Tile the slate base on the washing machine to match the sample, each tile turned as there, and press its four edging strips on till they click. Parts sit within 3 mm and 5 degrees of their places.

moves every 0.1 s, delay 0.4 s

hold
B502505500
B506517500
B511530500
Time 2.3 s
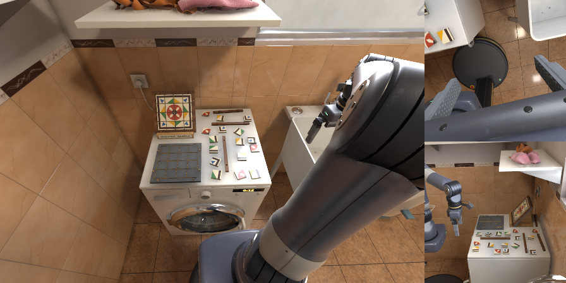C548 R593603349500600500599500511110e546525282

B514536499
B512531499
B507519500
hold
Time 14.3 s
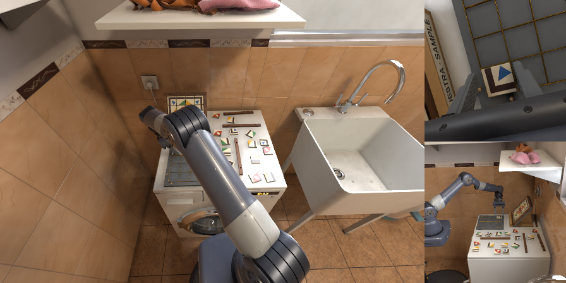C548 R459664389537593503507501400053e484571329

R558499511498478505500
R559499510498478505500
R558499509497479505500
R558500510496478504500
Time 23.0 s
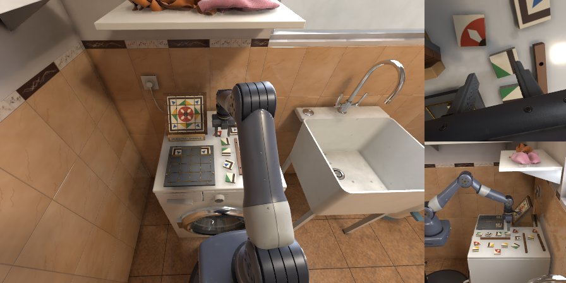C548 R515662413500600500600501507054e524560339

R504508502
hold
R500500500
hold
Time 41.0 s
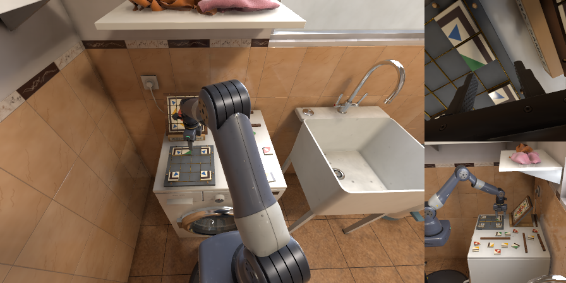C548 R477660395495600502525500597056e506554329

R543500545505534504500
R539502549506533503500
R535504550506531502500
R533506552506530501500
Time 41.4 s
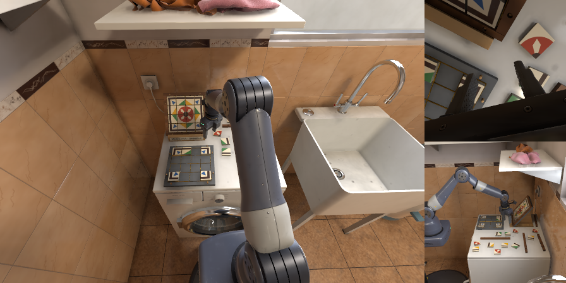C548 R497657410490599511574500567056e518553332

R534508553506529500500
R531509550506527500500
R528511545505525500500
R517514528503516500500
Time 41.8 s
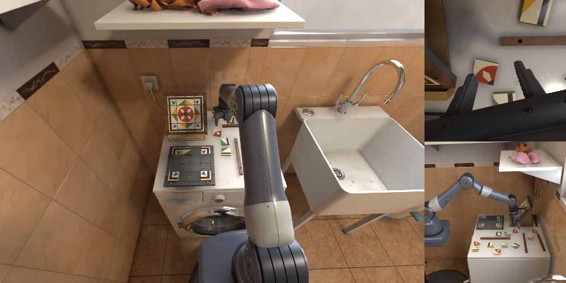C548 R514658432494597523597500524056e526563341

R508516512502507499500
R502509503
hold
hold
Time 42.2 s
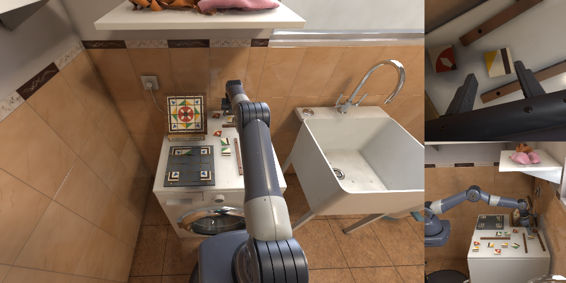C548 R527663452504595529599500486056e529583351

hold
hold
hold
R499500499
hold
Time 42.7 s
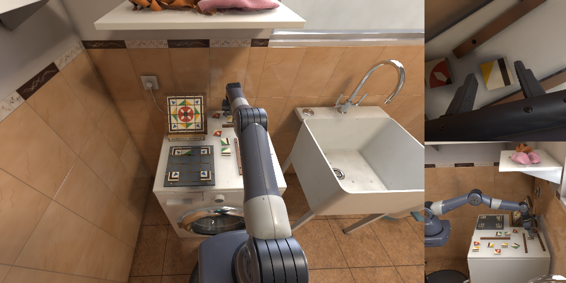C548 R528667454506595530598500483056e529590354

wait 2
R500506497500499500500
R500512496
R501512497
R501508499
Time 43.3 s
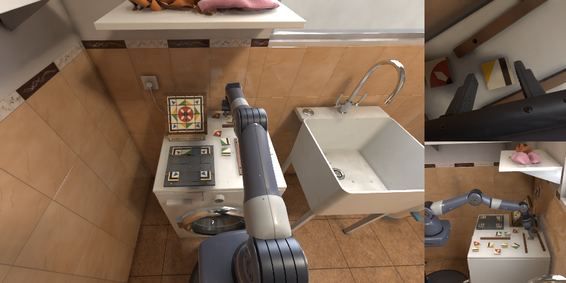C548 R527667454506595531599500483056e529590354

R501504499500499501500
R500502499500499501484
hold
hold
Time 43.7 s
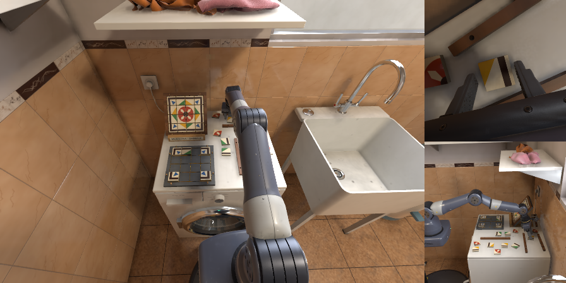C548 R527671453506595531599499484056e529591354

hold
R500497499
R501489499
R499480497501499500495
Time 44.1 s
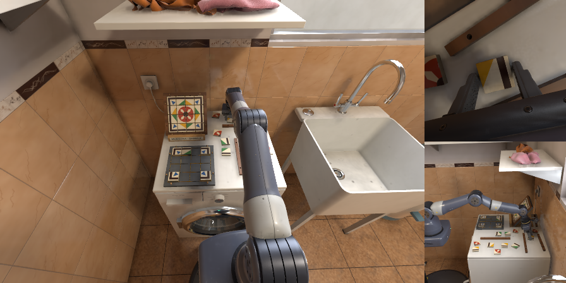C548 R527672453505595530599500485046e530592354

R492471485501491500500
R482466471500481500500
R474472458499473500500
R468483449499467500500
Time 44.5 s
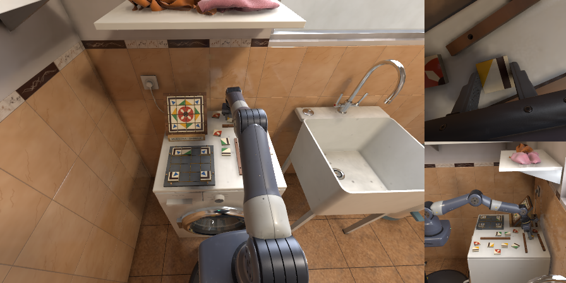C548 R527671453505595530599500485044e530591354

R465490444500463500500
R464492444500462500500
R462495446499461500500
R459499447499459500500
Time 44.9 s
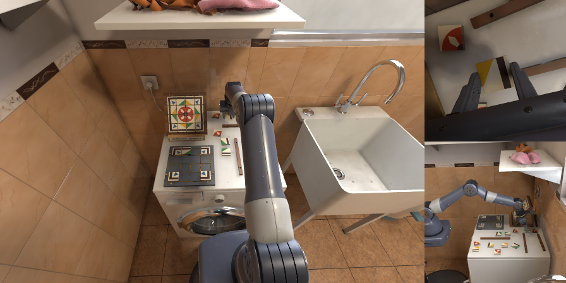C548 R520659442497595531600500510044e528570346

R457504449499457500500
R456507451499455500500
R456510453499455500500
R459512458500459500500
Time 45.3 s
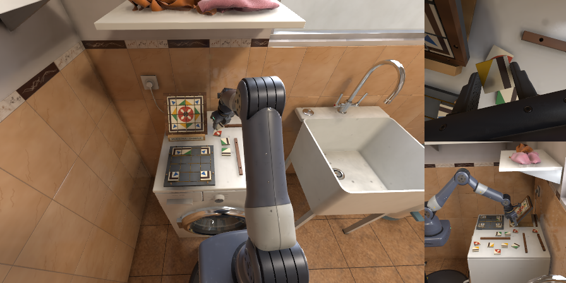C548 R504656419481595525579499562044e525553334

R472514471500471501500
R485514485499485501500
R496509494499494500500
R499503498500498500500
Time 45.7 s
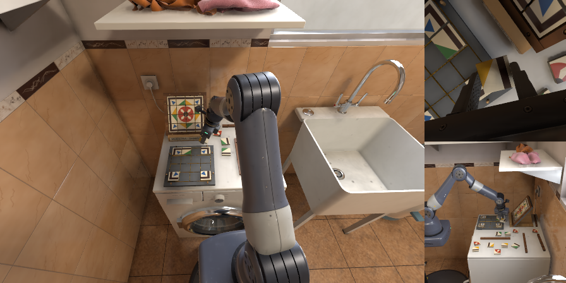C548 R486658398470595508524499597044e519549329

hold
R501499499
R501500499
R501503499
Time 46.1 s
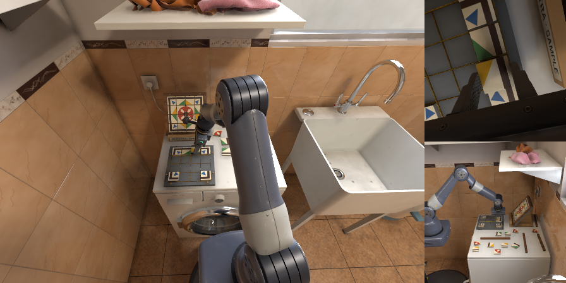C548 R477664389469595498496500600044e515552330

R500506500500501500500
R500507500
R501507499
R501504499
R501502499500500500510
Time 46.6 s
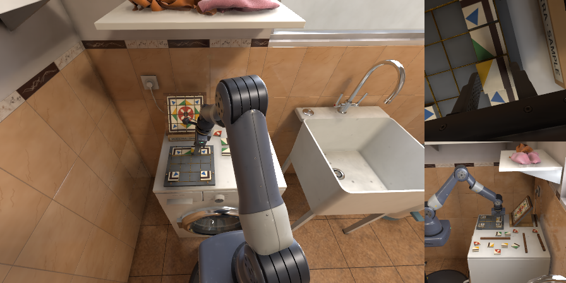C548 R477665389469595499495500600044e515552330

R501500499500500500509
hold
hold
R500498499
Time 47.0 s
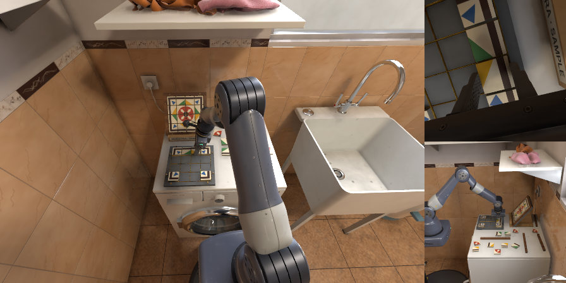C548 R477668389469595499496500600044e514554331

R501491499
R505485499
R522484497500500498500
R541488494500500495503
R553494492501501494500
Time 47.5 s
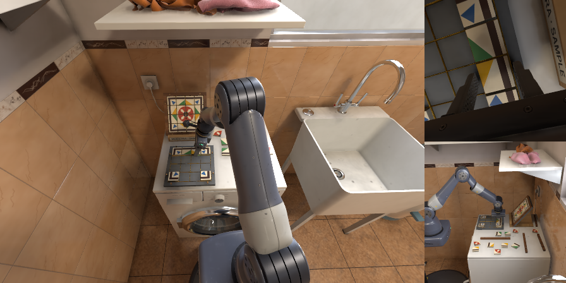C548 R477668389469595499496500600053e514554331

R558498492501501493500
R560500492500501492500
R560500492500501492500
R559500492500501493500
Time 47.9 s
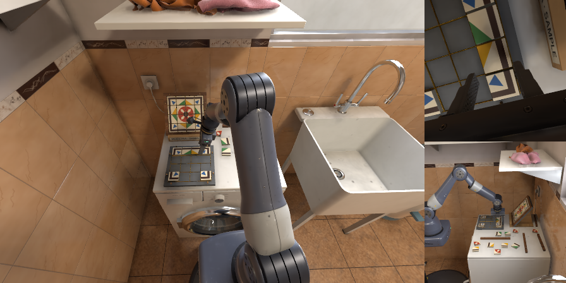C548 R486662388473596499496500600055e519549328

R560500492500501493500
R560500492500501492500
R558500491500501492500
R556502492500501492500
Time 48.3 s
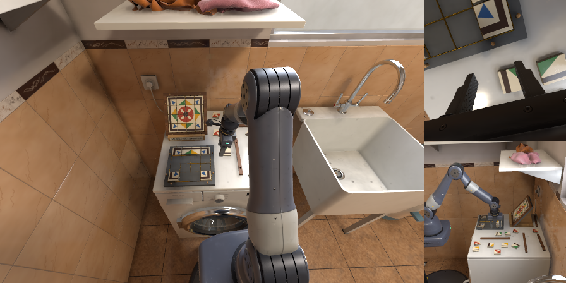C548 R512662385483598500498499600056e528545325

R551505493500501493500
R533510495
R516513497500500498500
R505509499
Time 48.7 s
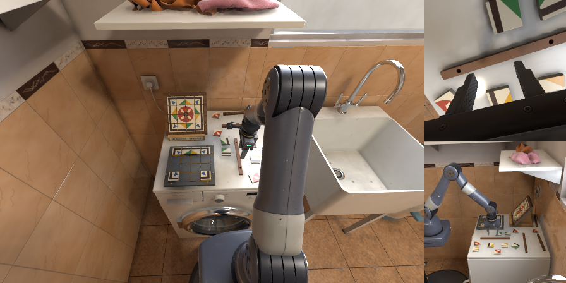C548 R537663382493600500500500600056e538543323

R501503500500500499500
hold
hold
R499507498
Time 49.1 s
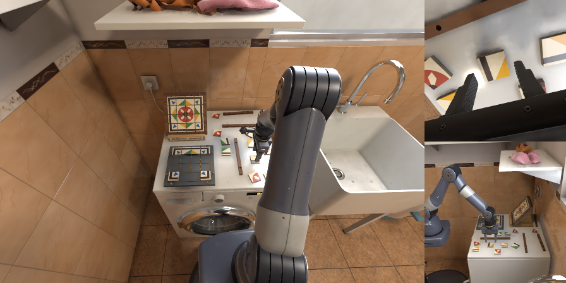C548 R552667380499600500501500600056e544544324

R498515497
R499515497
R500509498
R500504498
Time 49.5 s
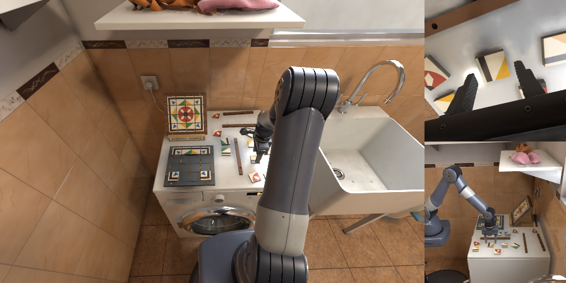C548 R553667380500600500501500600056e544545325

R500502499500501500484
hold
R500499500500500500500
hold
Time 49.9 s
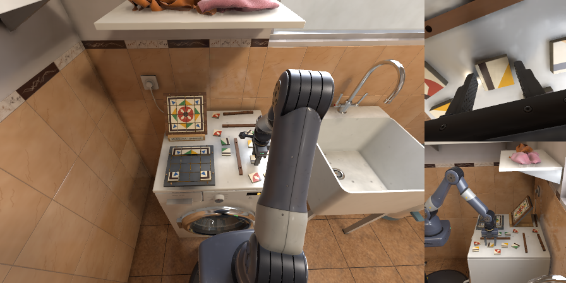C548 R552673380500600500501500600056e544548328

R500498500
R501491500500500500495
R498483499500501500500
R487474498500506500500
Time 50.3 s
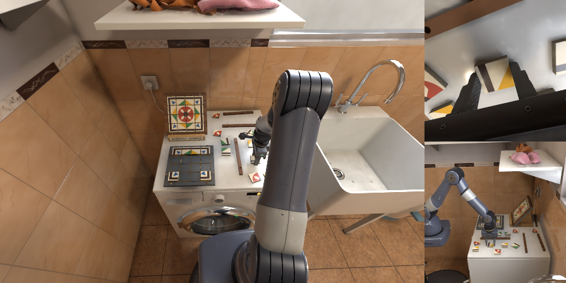C548 R552674379500600500501500600044e544548328

R473470498500512500500
R457480498500519500500
R446493498500524500500
R442500498500525500500
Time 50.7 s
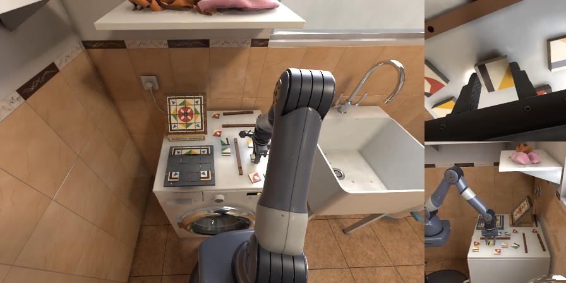C548 R552670380500600500502500600044e544546326

R442500498500526501500
R441499498500527501500
R441499498500527501500
R442500498500526501500
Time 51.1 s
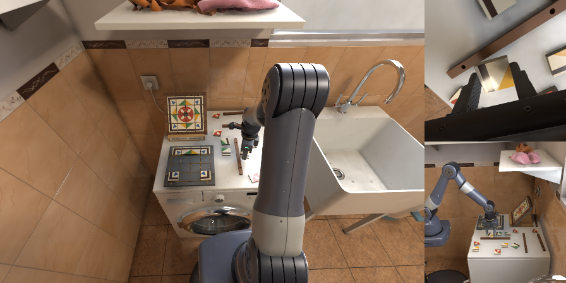C548 R535662379501600500528500596044e534541321

R441500498500526501500
R442499498500527501500
R442500497500527500500
R442499498500527500500
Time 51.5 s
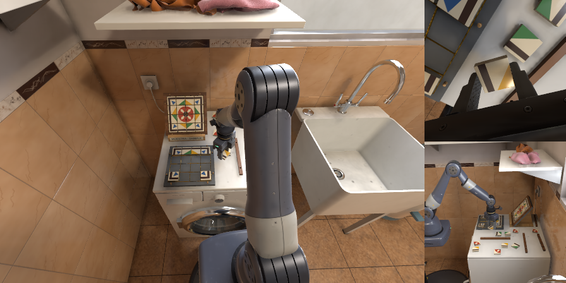C548 R509662378501600500563499578044e522542321

R442499498500526501500
R445499498501525501500
R450501498501523501500
R465506498500516501500
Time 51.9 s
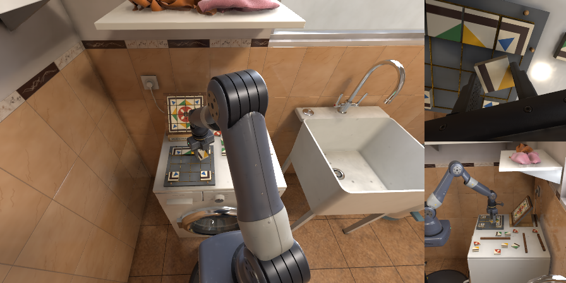C548 R483662377501600500588499547044e509546321

R483510499500509501500
R495507500
hold
hold
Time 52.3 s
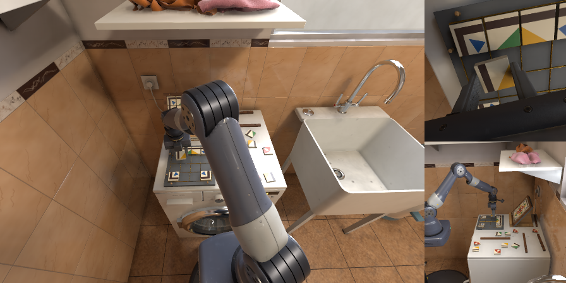C548 R459662376501600500599499512044e497552321

hold
hold
hold
R502499500
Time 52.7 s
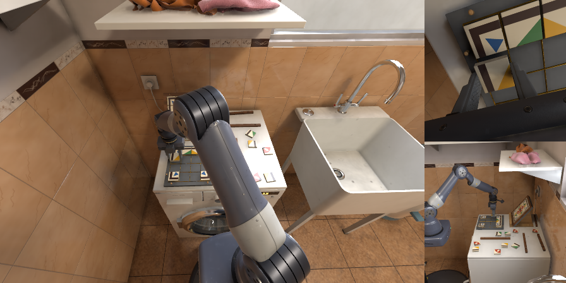C548 R454665376500600500600500504044e494555322

hold
R502499499
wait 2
R501503499
R501507499
R501507499
R501505499
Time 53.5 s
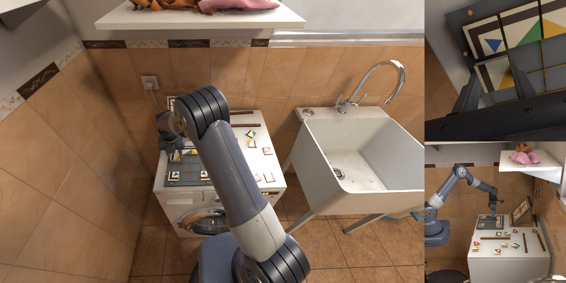C548 R455665376500600500600500504044e494554322

R502503499
R502501499500500500510
R501500500500500500509
hold
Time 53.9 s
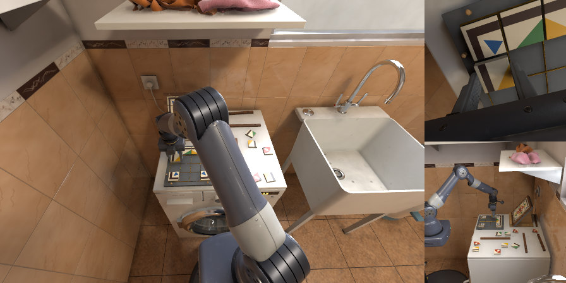C548 R454668376500600500600500504044e494556323

R501499499
R501497499
R502489500
R507482502
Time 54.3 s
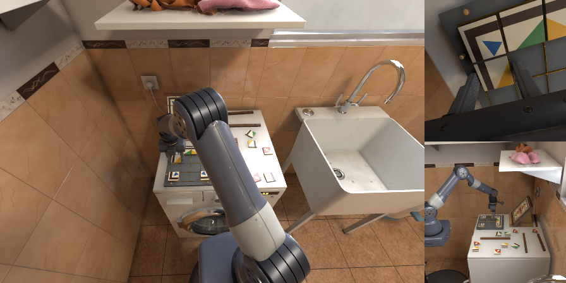C548 R455669376500600500600500504053e493556323

R525483511
R544490521500499500503
R555495528
R556498528500499500500
